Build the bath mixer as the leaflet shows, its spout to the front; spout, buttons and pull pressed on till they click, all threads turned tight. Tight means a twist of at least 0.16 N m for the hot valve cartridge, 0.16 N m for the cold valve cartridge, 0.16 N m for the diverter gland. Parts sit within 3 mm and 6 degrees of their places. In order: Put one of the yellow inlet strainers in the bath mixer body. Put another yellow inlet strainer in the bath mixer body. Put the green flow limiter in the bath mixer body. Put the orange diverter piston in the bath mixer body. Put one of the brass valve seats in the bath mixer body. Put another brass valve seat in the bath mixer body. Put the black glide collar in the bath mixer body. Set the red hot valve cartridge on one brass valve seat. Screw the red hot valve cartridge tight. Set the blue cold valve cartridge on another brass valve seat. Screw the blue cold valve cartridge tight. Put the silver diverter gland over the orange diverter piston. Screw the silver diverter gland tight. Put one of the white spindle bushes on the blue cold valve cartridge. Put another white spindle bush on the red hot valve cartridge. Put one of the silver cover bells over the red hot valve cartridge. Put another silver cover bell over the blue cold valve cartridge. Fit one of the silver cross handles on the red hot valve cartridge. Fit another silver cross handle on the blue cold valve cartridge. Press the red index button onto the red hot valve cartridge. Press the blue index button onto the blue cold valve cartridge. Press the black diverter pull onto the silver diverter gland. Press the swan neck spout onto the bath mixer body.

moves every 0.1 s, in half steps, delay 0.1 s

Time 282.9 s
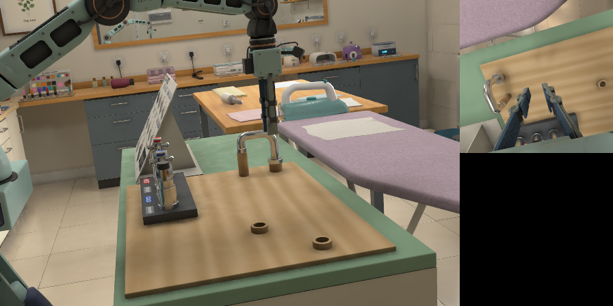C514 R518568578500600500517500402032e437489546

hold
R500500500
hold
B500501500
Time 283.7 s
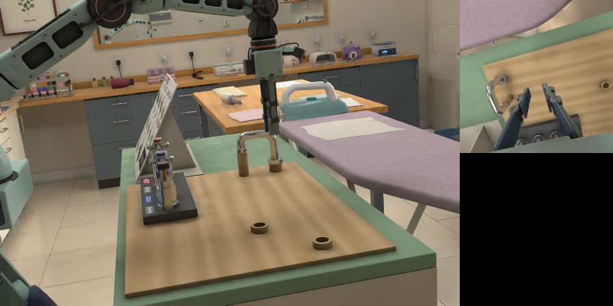C514 R518568581500600500517500401032e437489550

B502528499
B502531499
B502534499
B502535498
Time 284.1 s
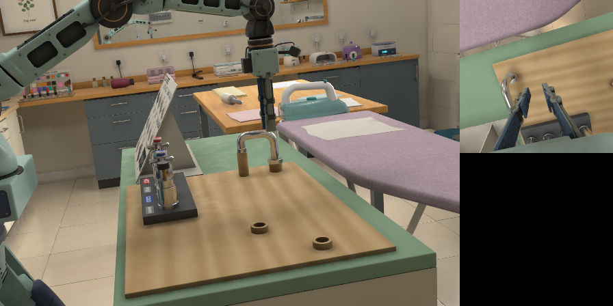C514 R517568594500600500517500401032e435489562

B502532498
B502530499
B501526499
B501521499
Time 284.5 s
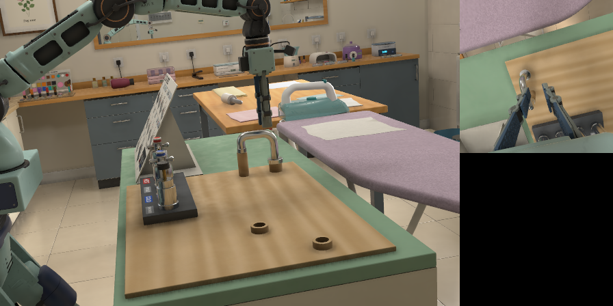C514 R515568607500600500516500401032e434489575

B501514499
B501507500
hold
hold
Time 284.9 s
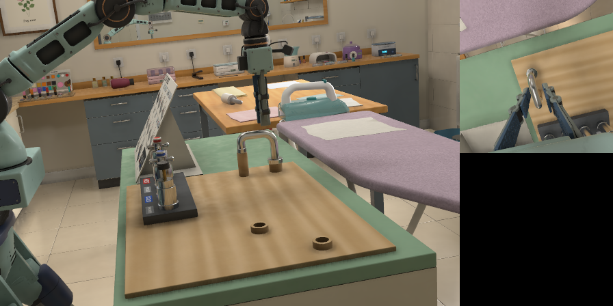C514 R515568610500600500516500401032e433489579

hold
hold
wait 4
R501500502
hold
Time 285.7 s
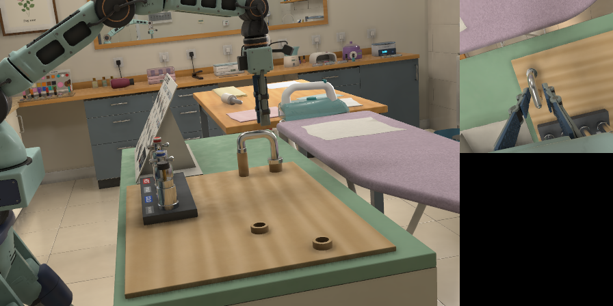C514 R515568610500600500516500401032e433489579

hold
hold
R501502506500508500500
R502504512500516500500
R504504516500520500500
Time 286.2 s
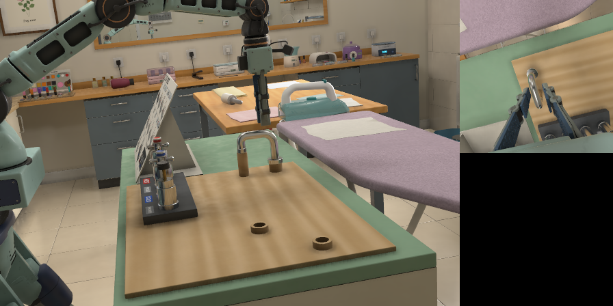C514 R515569611500600500512500401032e434491580

R508508514500520500500
R509530509500512500500
R514556504
R516566500
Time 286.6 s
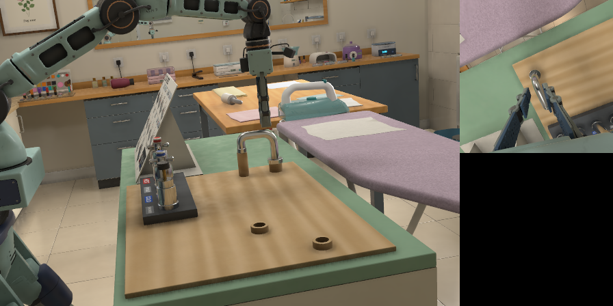C514 R517573614500600500501500400032e436496582

R516568500
R516568500
R516566500
R509544500
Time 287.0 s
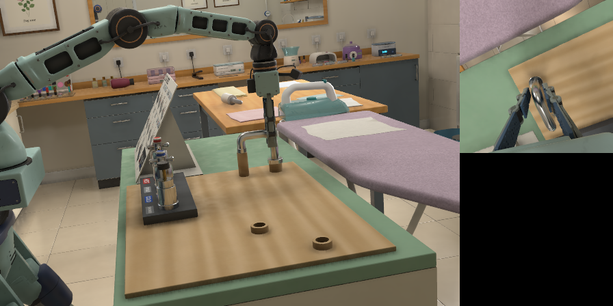C514 R520588614500600500501500400032e440506583

R502526499
R500514500
R501514502
R500508500
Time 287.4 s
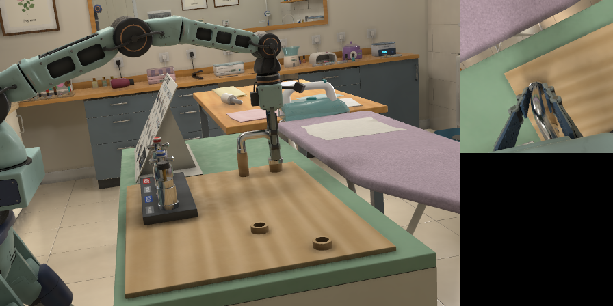C514 R521594614500600500501500400032e440507583

R500508500
hold
hold
R500508500500500500490
R500508500500500500490
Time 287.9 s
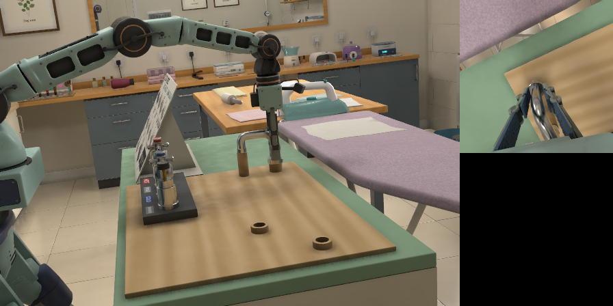C514 R521594614500600500501500400032e440507583

R500508500500500500490
R501508502500500500490
R500508500500500500490
hold
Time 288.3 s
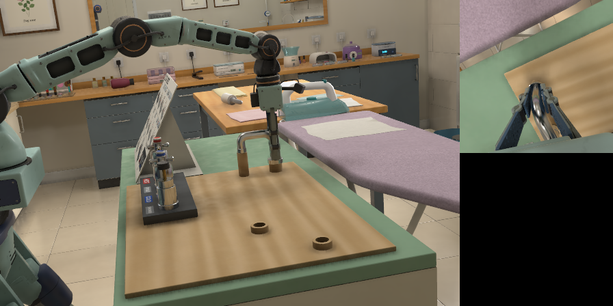C514 R521594614501600500502500400022e440507583

hold
hold
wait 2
R500484500
R498460501
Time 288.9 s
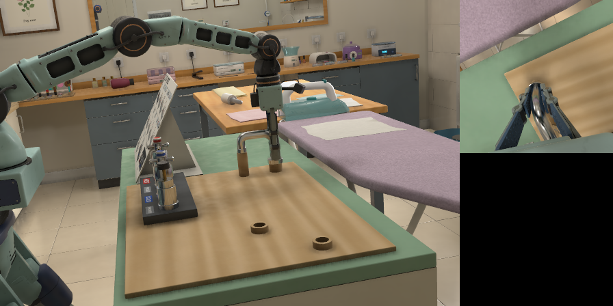C514 R521593614500600500501500400021e440506583

R490424499
R476408490499498503500
R452424479501496502500
R428450469501494502500
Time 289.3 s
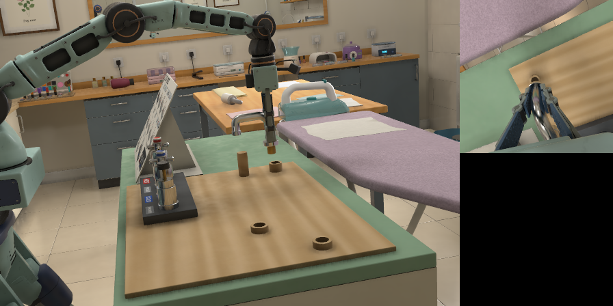C514 R516577612500600500503500400021e435492581

R409466464499494503500
R405474461499496503500
R401482459499496503500
R399484458499494503500
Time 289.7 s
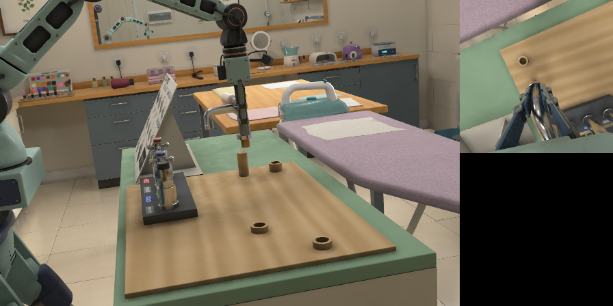C514 R496572604501600501507501400021e419470573

R399486458499494503500
R401490459497494504500
R402494461497494504500
R402496461499494503500
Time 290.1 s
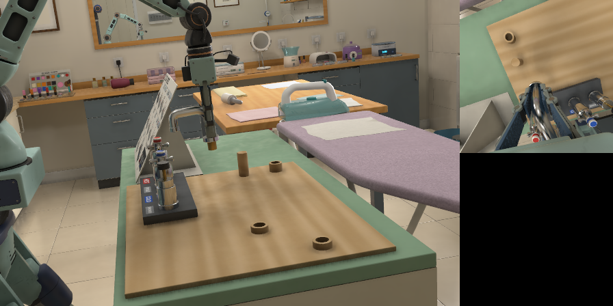C514 R475570595501600500511500401021e402456567

R400498460500494504500
R401502459500494504500
R417508466499496503500
R433512474499496503500
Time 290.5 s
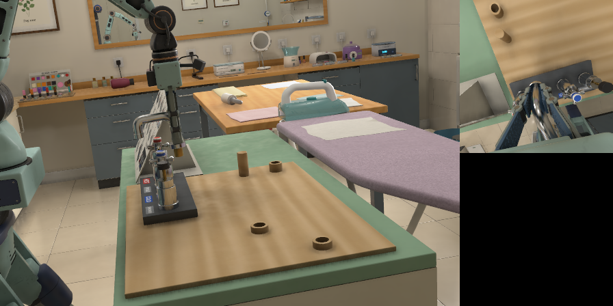C514 R454571586501600501515501401021e386449563

R456512483
R476512490
R491508496
hold
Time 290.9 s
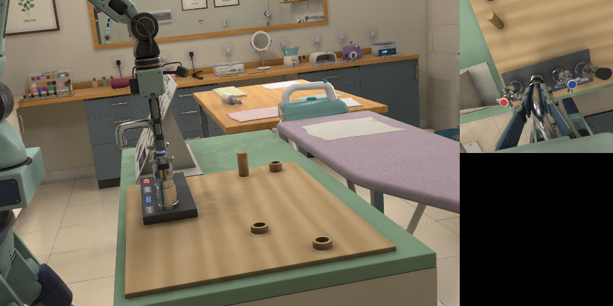C514 R448573584500600500516500401021e383448562

hold
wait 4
R497506499
R495512498
R496516497
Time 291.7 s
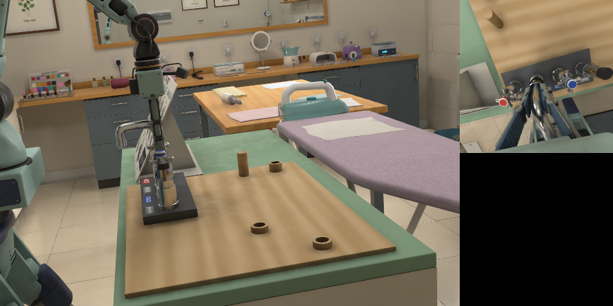C514 R448574583500600500516500401021e384448562

R499514498
R500508500
hold
hold
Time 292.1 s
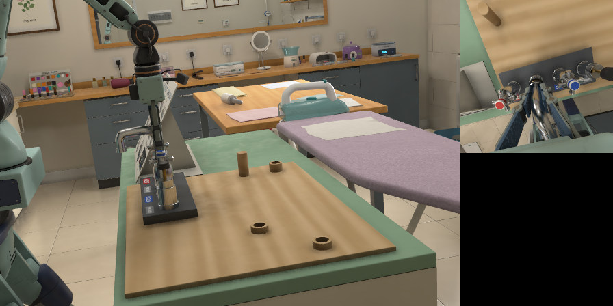C514 R447577583500600500516500401021e385449562

R500508500
R500516500
R500520500
R500518500
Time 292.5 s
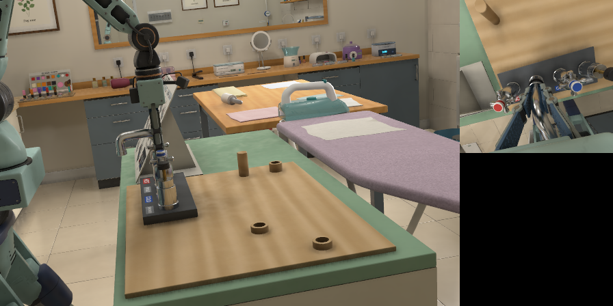C514 R447580583500600500516500401021e387449563

R498518501
R500514500
R497516499
R497522499
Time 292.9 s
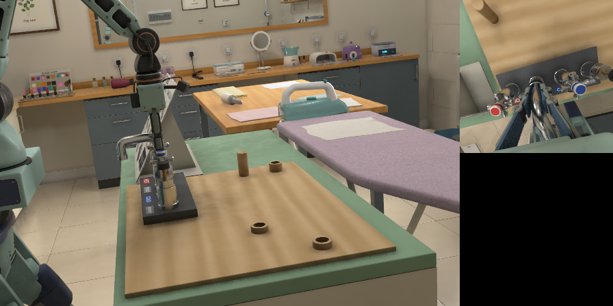C514 R448582583500600501517501401021e389450563

hold
hold
R497514499
R497508499
R497502499
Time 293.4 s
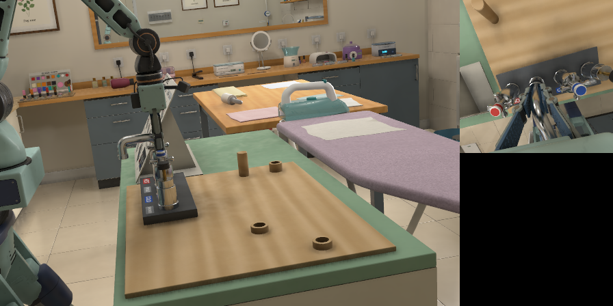C514 R448582583500600501517501401021e389450563

R497496499
hold
R497494499
hold
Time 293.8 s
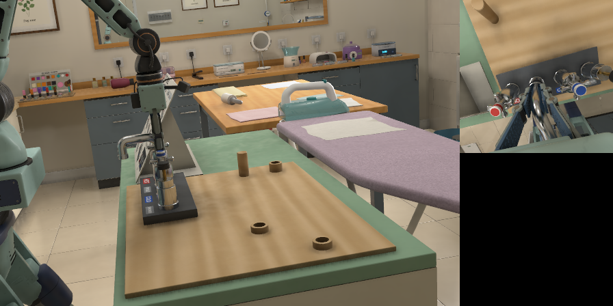C514 R448582583500600501517501401021e388450563

hold
R497496499497500499517
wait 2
R500500500500500500500
hold
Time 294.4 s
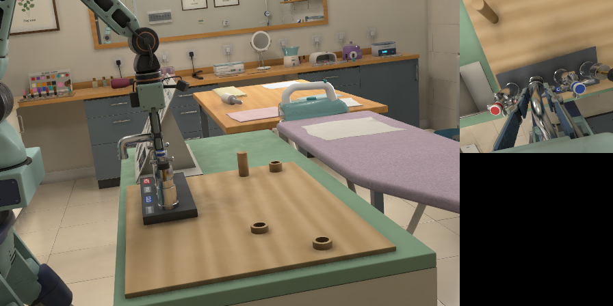C514 R447581583500600500517500401038e388450563

hold
hold
hold
R500478500499500503500
R498454501500500504500
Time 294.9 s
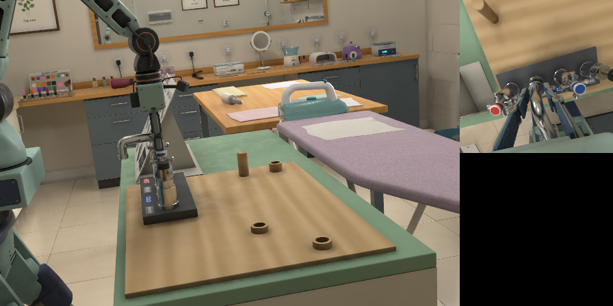C514 R447581583500600500517500401038e387449563

R497430499499500507500
R497412495499500510500
R494404490498500513500
R488408484498500513540
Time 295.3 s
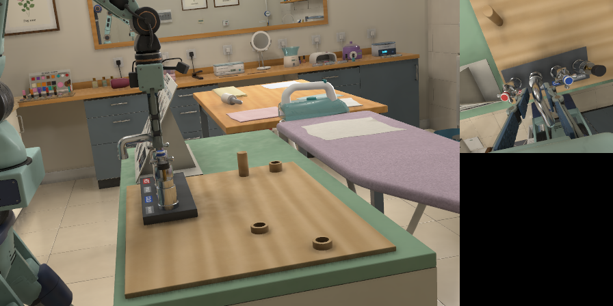C514 R447564583494600499517500401038e379447561

R488420484497500511540
R490438487499500510540
R492458491499500507540
R496476493499500503540
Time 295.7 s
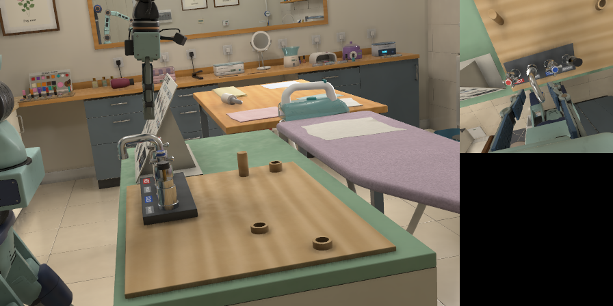C514 R445548580487599498517501401071e374446560

R498490497499500503540
R500498500499500503540
R502500499500500500532
R500500500
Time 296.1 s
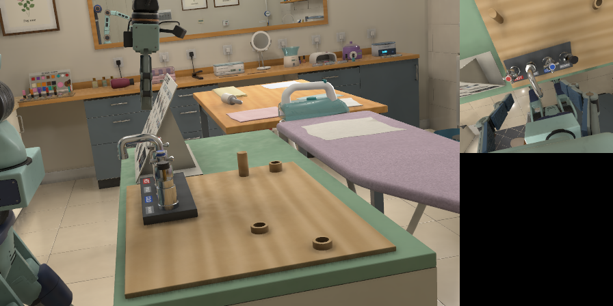C514 R444546579486599498517500401127e374446560

R500500500500500500500
R500502500500500500460
R498508501501496497460
R495516503501492493460
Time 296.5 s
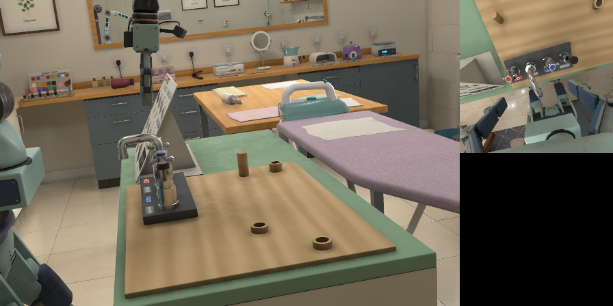C514 R444547579487599498517500402135e374446560

R493528508501488490460
R492534511504486486460
R491530509504486486460
R492524507502488487460
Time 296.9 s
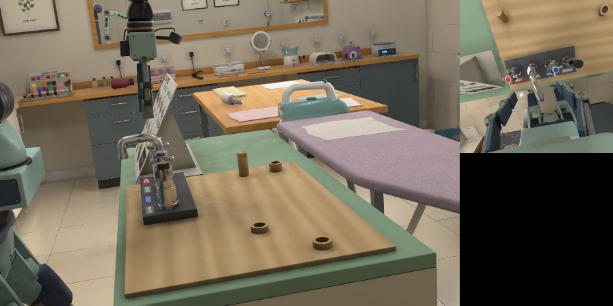C514 R443553581495600499526500404088e369445559

R496516505502492492460
R497510502503496496468
R500506500
R500502500
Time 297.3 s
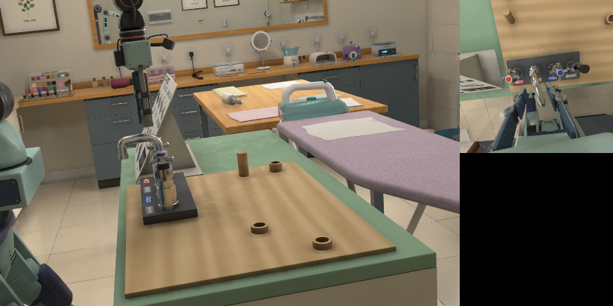C514 R442556581500600500531500405036e367445559

hold
hold
hold
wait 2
R505514502
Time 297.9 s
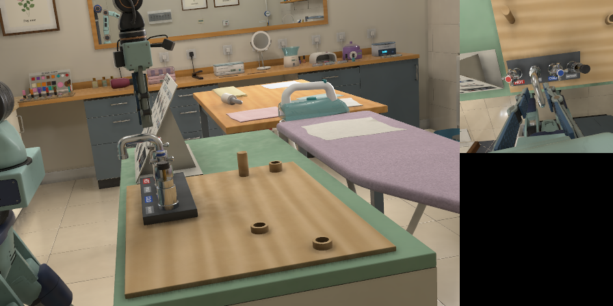C514 R442556581500600501531501405036e367445559

R509532504
R512548505
R514554504
R514556504
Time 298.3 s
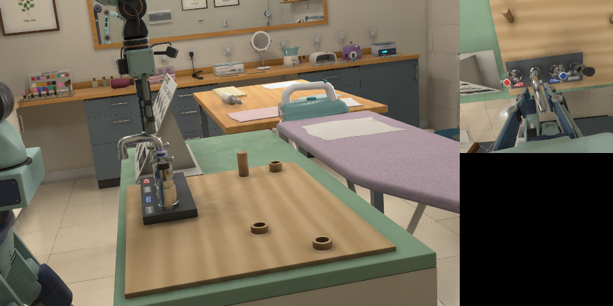C514 R444564582500600500531501405036e375446560

R516558505
R515558506
R514556504
R508538502
